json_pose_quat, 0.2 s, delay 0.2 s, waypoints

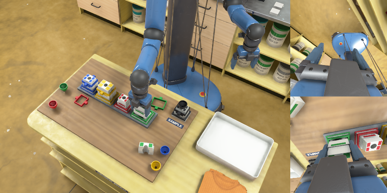R 444 -403 89, 0 0 -100, -75 -66 0, 66. L 330 172 107, 0 0 -100, -19 -98 0, 94. Base. Camera 1173 -580 1188, -58 16 -80, 27 96 0
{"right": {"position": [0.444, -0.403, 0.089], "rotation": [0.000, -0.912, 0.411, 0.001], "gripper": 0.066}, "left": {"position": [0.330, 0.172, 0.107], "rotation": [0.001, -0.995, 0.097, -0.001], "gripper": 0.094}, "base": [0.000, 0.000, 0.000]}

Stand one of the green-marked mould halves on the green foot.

{"right": {"position": [0.444, -0.403, 0.083], "rotation": [0.000, -0.911, 0.413, 0.001], "gripper": 0.060}, "left": {"rotation": [0.000, -0.996, 0.094, 0.000]}}
